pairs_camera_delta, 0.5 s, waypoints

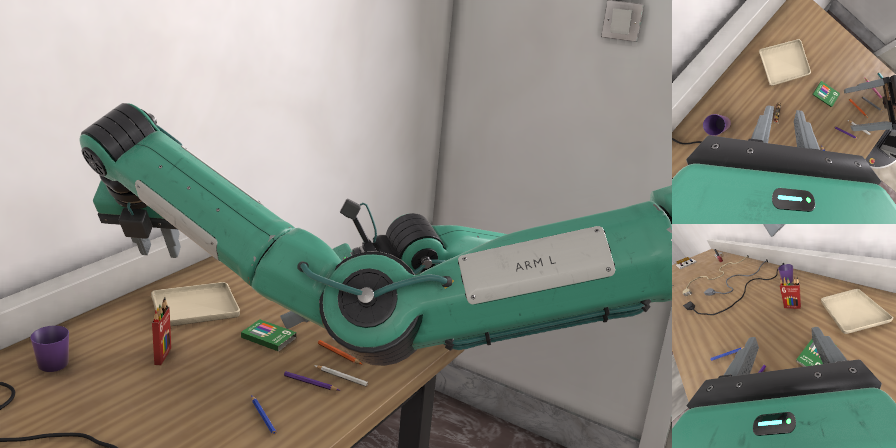R -73 117 1155, -91 42 -3, -21 -39 90, 80. L -245 31 1095, 4 61 79, 99 8 -11, 32. Camera 1448, 4 -92 -39

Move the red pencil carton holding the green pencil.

R: position x=-23 y=+26 z=+7 rotation rx=+0.0 ry=+0.3 rz=+0.0 | L: position x=-10 y=+24 z=+19 rotation rx=-1.6 ry=+0.4 rz=+0.9
